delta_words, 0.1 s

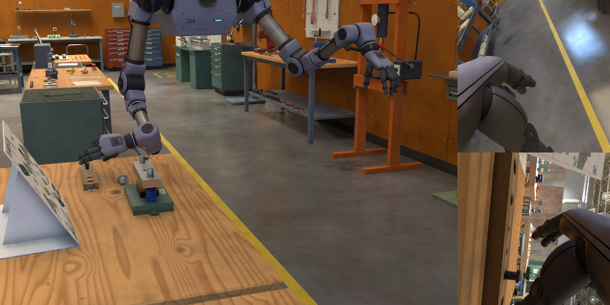R -495 510 1930, -79 49 37, -52 -22 -82, 96, tips 15 -12 123, 26 106 124, 5 106 126, -11 40 66, -27 38 59. L 530 279 1995, 0 100 0, -49 0 87, 96, tips 15 12 123, 26 -105 124, 5 -106 125, -16 -106 122, -40 -102 103. Base. Camera 571, 0 25 97, 100 1 0

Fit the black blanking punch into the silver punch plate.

R tipaway 0t500504501i499496501m500500500r500500500l500500500 L right 0 B500500500
